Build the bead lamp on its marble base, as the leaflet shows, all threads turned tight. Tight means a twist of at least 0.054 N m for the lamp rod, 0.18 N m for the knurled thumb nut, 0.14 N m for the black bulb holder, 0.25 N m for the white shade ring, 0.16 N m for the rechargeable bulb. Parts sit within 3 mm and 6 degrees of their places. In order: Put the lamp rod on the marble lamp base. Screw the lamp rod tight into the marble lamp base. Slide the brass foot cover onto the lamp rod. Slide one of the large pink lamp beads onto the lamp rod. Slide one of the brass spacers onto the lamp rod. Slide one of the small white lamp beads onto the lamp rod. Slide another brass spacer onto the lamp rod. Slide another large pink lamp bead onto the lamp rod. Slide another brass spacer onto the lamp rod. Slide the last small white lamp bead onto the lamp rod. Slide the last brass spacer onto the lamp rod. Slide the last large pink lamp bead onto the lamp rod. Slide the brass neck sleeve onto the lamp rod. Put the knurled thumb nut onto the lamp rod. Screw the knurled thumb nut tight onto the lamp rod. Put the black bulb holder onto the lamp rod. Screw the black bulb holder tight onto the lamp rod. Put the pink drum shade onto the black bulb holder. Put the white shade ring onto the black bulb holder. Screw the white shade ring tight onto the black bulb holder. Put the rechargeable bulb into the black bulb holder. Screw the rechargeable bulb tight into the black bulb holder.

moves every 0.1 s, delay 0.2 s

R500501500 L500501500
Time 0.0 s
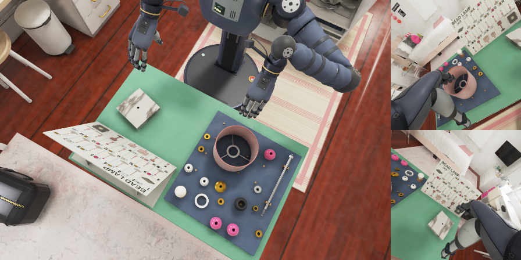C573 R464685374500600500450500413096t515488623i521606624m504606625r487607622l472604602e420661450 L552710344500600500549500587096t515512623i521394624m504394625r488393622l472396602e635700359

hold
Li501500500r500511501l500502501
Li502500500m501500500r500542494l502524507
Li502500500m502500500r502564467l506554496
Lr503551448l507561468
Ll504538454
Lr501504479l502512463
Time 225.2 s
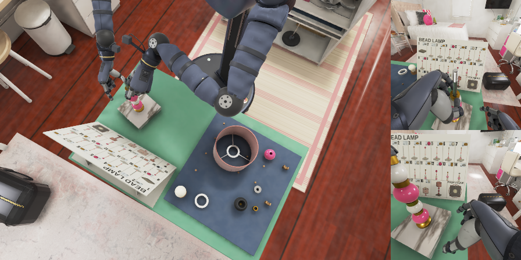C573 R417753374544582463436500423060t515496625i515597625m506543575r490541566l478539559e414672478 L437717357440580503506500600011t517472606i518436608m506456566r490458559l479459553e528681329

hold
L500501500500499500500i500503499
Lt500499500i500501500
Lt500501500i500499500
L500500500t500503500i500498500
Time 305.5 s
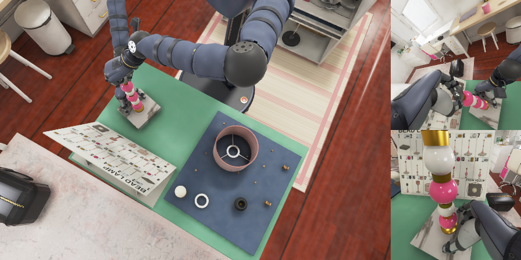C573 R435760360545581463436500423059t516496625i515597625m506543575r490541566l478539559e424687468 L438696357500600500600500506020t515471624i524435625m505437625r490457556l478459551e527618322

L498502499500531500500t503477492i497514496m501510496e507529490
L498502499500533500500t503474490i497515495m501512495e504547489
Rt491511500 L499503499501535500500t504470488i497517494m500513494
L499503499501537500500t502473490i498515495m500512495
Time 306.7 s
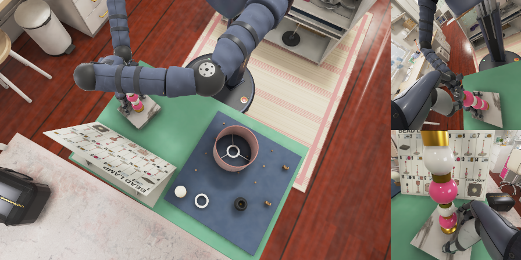C573 R435760360545581463436500423059t516496625i515597626m506543575r490541566l478539559e424688469 L438696357499600501477501403021t515472624i524435626m506437625r490457556l478459551e508645329

Re504505502 L500503498499556500500t501465485i497519493m500514494e468487538
L499503497498555499500e475474535
Rt491512500 L499502496498539499500m500512495
hold
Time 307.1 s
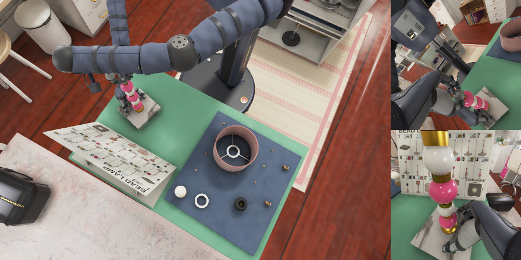C573 R435760360545581463436500423059t516497625i515597625m506543575r490541566l478539559e424687468 L438696358500600501409500459020t519472624i524435625m506438624r490457556l478459551e490640349

Ri498497500 L499502496499504500500t497466485
Le500494501
hold
hold
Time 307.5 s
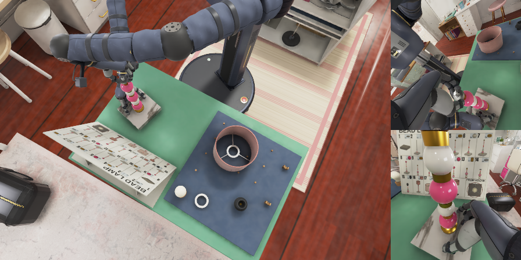C573 R435760360545581463436500423059t516497624i515598625m506543575r490541566l478539559e424687468 L438696358500600500404500473020t519472624i524435625m506438625r490457556l478459551e488638351

Lt498470488i497517494m500512495
Rt491512501i499496500 L499502497500499500500t498486496i498508498m500505498
Rt491513501 Lt500501500i500499500m500499500
L499502497500496500500t500502500i500498500m500498500
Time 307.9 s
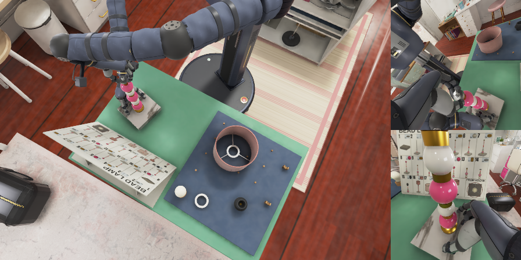C573 R435760360545581463436500423059t516497624i515598625m506543575r490541566l478539559e424687468 L438696358500600500404500472020t519472624i524435625m506438625r490457556l478459551e488637351

L499503497500477500500t500502500i500497500m500497500
Ri498496501 L499503497500456500500t500503500i500497500m500497500e515503478
L499503497500446500500i500497500m500497500
L499502497500445500500e533496462
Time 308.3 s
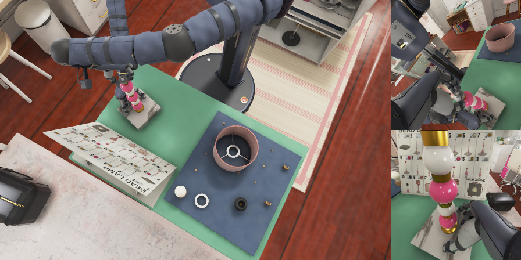C573 R435760360545581463436501423059t516497625i515598624m506543575r490541566l478539559e423687468 L438696357500600499413500451027t519475624i524432626m506434625r490457556l478459551e489638349

Rt491512500i499496501 L499502498501444501500t499501500m500498500r500501501l500500501
L499501498501444501500t498500500r500502504l500500503e546490459
L499502499501444501500t497500500r500501503l500501503
L499502499501444500500i499501500m501499500r500503504l501502505e549485470
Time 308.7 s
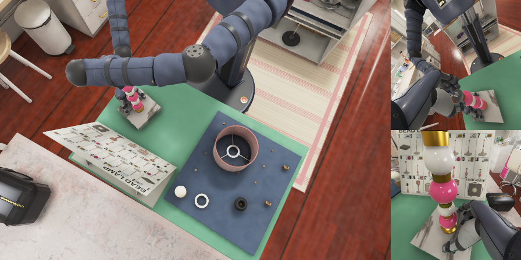C573 R435760360545581463436500423059t516497625i515597625m506543575r490541566l478539559e423687468 L438696357500600499476499403031t519477624i524430626m506432625r490457556l478459551e502638334

L499502499501444501500r500501505l501502504e543477478
L498501499501445501500t499499500r500501505l500500503
L499501499501451501500l500500502e526462496
L499502500501457501500r500500502l500500502
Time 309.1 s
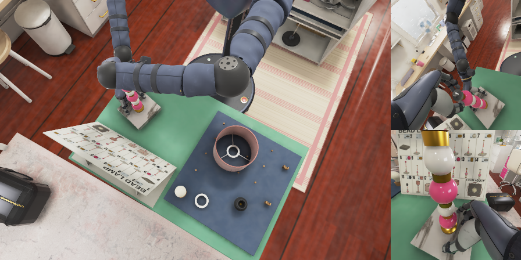C573 R435760360545581463436500423059t516497624i515597625m506543575r490541566l478539559e424687468 L438696357501600498554498416031t516477624i524430626m506431625r490460562l479461557e521631322

L498502500501463501500r500500502e497444521
Rt491513501 L498502500501473501500
L498502498500481500500
L499503498500485500500e487467527
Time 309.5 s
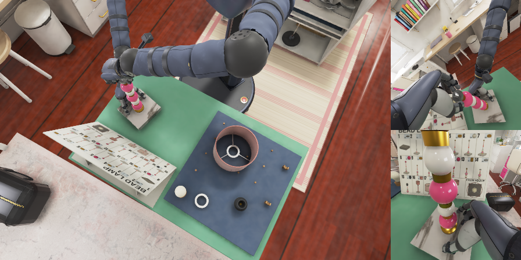C573 R435760360545581463436500423059t516497624i515597625m506543575r490541566l478539559e424687468 L438696357500600500594500465030t515476624i523431626m507430625r490460566l478461559e525608327

Ri498496501 L499503498500486500500e490475523
L499503498500485499500e495485514
L499502498500485499500e497492508
Rt490512500 L498502498500485500500e500497502
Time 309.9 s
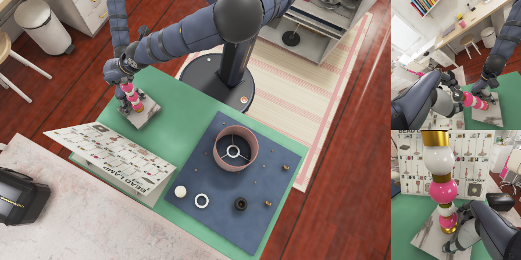C573 R435760360545581463436500423058t516497625i515597626m506543575r490541566l478539559e424687468 L438696357500600500599500483030t515476624i523431626m507430625r490460566l478461559e521598335

L499503499501480500500e504509491
Rt491511500 L499504499501468500500e504520484
Rt490511500 L498502498500461500500e494516493
Ri499497500 L497501498500472501500
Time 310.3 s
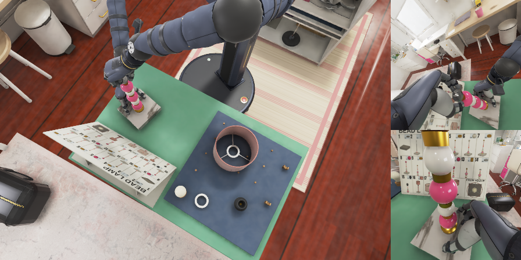C573 R435759360545581463436500423058t516497625i515597626m506543575r490541566l478539559e424687468 L439696357501600500599499511030t515476624i523431626m507430625r490460566l478461559e521599335

L497502499
hold
L499503498500500499500
hold
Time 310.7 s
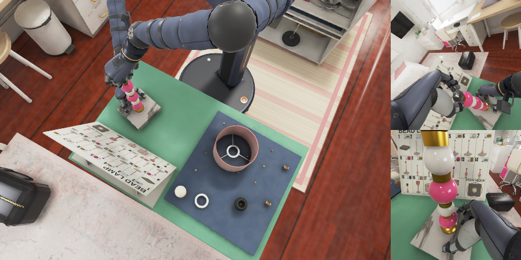C573 R435760360545581463436500423059t516497624i515597625m506543575r490541566l478539559e424687468 L438696357499600500591501542030t515476624i523431626m507430625r490460566l478461559e519603333

hold
hold
hold
Lt500496500i500506500m500505500
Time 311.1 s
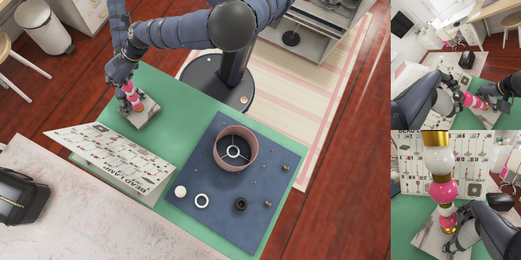C573 R435760360545581463436500423059t516497624i515597625m506543575r490541566l478539559e424687468 L438696357500600500591500542030t515476624i523431626m507430625r490460566l478461559e518603334

L499503498500501500500e504504495
Lt500496500i500506500m500505500e505507493
Lt499500500i500502500m500501500e504507493
L499503499500501500500t501486496i499508497m499506497r500500499l501500499e504506494
Rt491512501 Lt502473491i498514495m499512495r500500497l501500497e504506494
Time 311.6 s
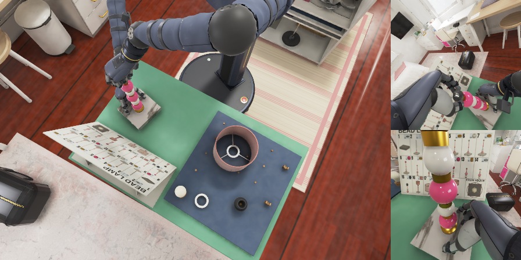C573 R435760360545581463436500423059t516497624i515597625m506543575r490541566l478539559e424687468 L438696357500600500591500541025t515474624i524435626m507434626r490460566l478461559e519605332

L499503498501501499500t504464485i497519493m499517492
Ri499498501 L498502498501504499500t504466486r500500497e506508492
Rt491512500 L498502498500518500500t504466486i497519493m500517493r500500497l500500498e515517484
L499503498500532500500l501499498
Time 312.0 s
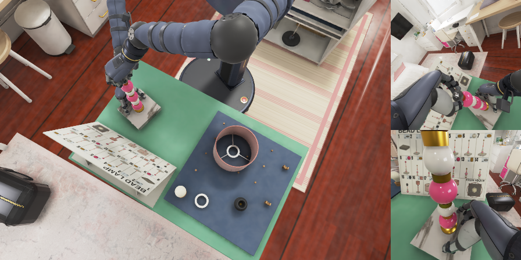C573 R435760360545581463436500423059t516497625i515597625m506543575r490541566l478539559e424687468 L438696357500600500592500540021t515472624i524436625m506435625r490460564l479461557e520608330

Rt490511500 L499503498501536500500r500500497l501499498
Rt491511500 L499503500501532500500t499466485m499515493r500500497l500499498
Ri499498499 L498502500500529500500e509511492
Ri499499499 L499502500500520500500t496466485i498520492r500499497l500500498
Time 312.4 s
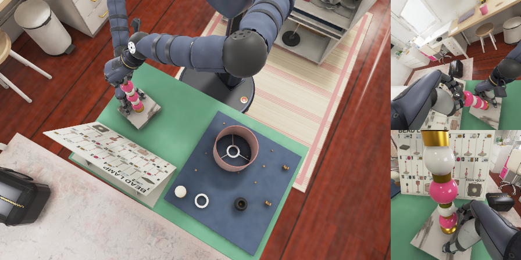C573 R435760360545581463436500423059t516497624i515596626m506543575r490541566l478539559e424687469 L438696357500600500600500504020t521471624i523435626m506437624r490460561l479460554e526613324

hold
Lt494467485m501513494l500499498
hold
Rt491512501 L498502500500502500500i496520493r499499499
